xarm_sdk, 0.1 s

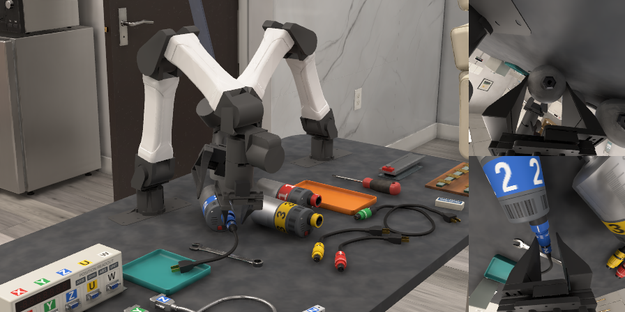R 317 -275 48, -4 -3 -100, 55 83 -5, 34. L 162 -196 34, 53 -59 -60, 52 79 -32, 65. Camera 1443 -1304 661, -70 65 -30, 68 74 -1
right.set_servo_cartesian([317.0, -274.6, 48.4, -177.2, -0.8, 146.4])
right.set_gripper_position(380)
left.set_servo_cartesian([161.8, -195.7, 34.3, -152.1, 46.9, 167.8])
left.set_gripper_position(737)

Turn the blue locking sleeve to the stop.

right.set_servo_cartesian([317.1, -276.7, 50.4, -188.0, 1.3, 146.5])
left.set_gripper_position(623)
